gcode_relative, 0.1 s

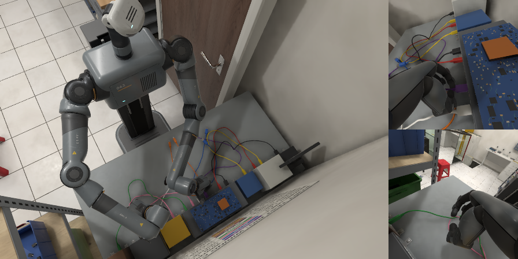R 545 -279 110, 16 -27 -95, -95 -29 -7, 6, tips 17 30 108, 25 62 109, 6 44 75, -13 40 67. L 612 57 33, 33 -11 -94, 27 -94 20, 0, tips 15 -41 106, 25 -53 107, 6 -45 63, -14 -43 56. Base. Camera 674 -149 1342, -26 25 -93, 53 84 7

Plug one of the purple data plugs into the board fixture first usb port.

T1 G91 G1 X0.0 Y0.0 Z0.0 A0.0 B0.0 C0.0 S6.2
T2 G91 G1 X0.0 Y0.0 Z0.0 A0.0 B0.0 C0.0 S0.3
